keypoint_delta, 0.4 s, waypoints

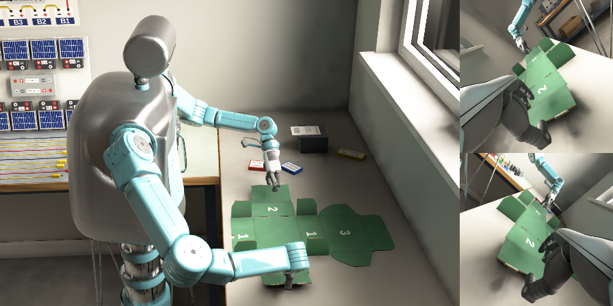R 143 1064 1211, 2 99 15, 14 -15 98, 33, tips 15 13 108, 16 78 107, 6 43 74. L 127 1066 1668, 3 99 -14, -20 15 97, 33, tips 15 -13 108, 16 -78 107, 6 -44 75. Base. Camera 1898, -1 48 88, 100 2 0

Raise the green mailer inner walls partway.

R499471535500500508499501495t501506497i500500500m500500500 L501471465502499492499500505t500494497i500500500m500500499
